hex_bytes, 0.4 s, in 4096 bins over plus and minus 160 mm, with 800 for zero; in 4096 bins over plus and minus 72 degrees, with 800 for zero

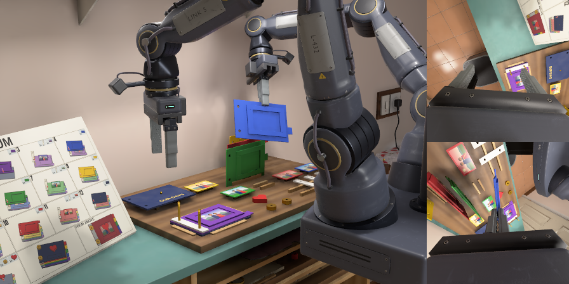R 136 268 1558, 2 85 -52, 38 -49 -79, 2. L -104 289 1092, -1 100 3, -35 -3 94, 96. Base. Camera 519, 0 24 97, 100 2 0

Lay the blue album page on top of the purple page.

54C988BA95D572E94FFFD526C508277697D497720B800800800
